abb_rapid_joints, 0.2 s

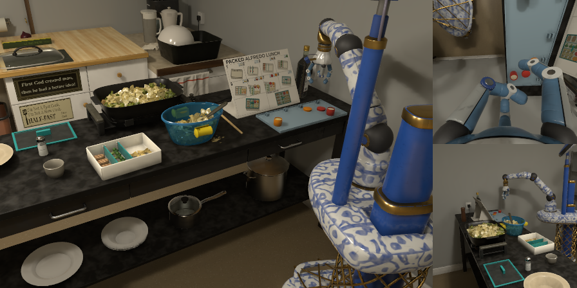R joints -17 37 -32 64 18 84 0, 601 -1 1054, -1 0 -100, 98 -18 -1, 50, tips 0 28 103, 30 18 147, -31 18 147. Torso joints 495. Base. Camera -1030 717 1690, 86 -13 -50, -13 -99 2
MoveAbsJ [-17.3,37.0,-31.6,63.9,18.3,84.5,-0.4], vmax, fine, tool0;
g_MoveTo 50.0;
Set_thumb [0.0,28.3,102.6];
Set_index [30.5,17.8,146.9];
Set_middle [-30.7,17.8,146.8];
Set_torso [495.5];
Set_base [0.0,0.0,0.0];

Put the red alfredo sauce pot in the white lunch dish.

MoveAbsJ [-17.5,37.0,-31.6,63.9,18.2,84.5,-0.3], vmax, fine, tool0;
g_MoveTo 49.7;
Set_thumb [0.0,28.3,102.7];
Set_index [30.6,17.7,146.9];
Set_middle [-30.5,17.7,147.0];
Set_base [-13.2,-20.5,-3.5];
